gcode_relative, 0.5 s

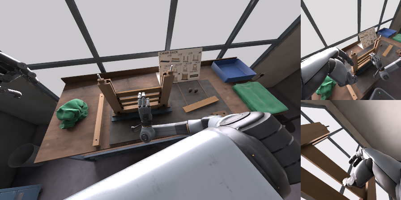R 463 -127 251, 94 -33 1, -1 2 100, 49, tips 17 14 124, 27 80 125, 6 80 125, -13 40 66. L 411 203 552, -30 -37 -88, -87 48 10, 18, tips 17 -22 124, 26 -71 125, 6 -44 75, -13 -40 67. Base. Head -24 55. Camera 115 -27 742, 52 -23 -82, -41 -91 0

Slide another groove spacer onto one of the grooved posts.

T1 G91 G1 X-0.2 Y-1.1 Z-0.4 A0.0 B0.0 C0.0 S49.7
T2 G91 G1 X0.0 Y0.0 Z0.0 A0.0 B0.0 C0.0 S18.8
M100 (base) 0.1 0.0 -12.5
